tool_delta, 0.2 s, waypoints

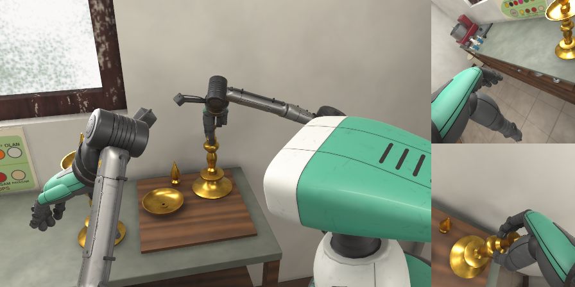R -20 583 1051, 1 100 0, -8 1 100, 25, tips 16 26 124, 24 66 124, 7 68 125, -10 43 56, -22 41 51. L -220 431 488, 0 100 0, 94 0 -35, 96, tips 15 12 123, 21 -106 124, 4 -106 125, -13 -107 122, -28 -104 102. Base. Camera 1568, 0 50 87, 100 1 0

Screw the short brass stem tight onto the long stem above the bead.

R499499500501500464502t500499500i500502500m500502500r500500500l501500501 L500500500 B500500500
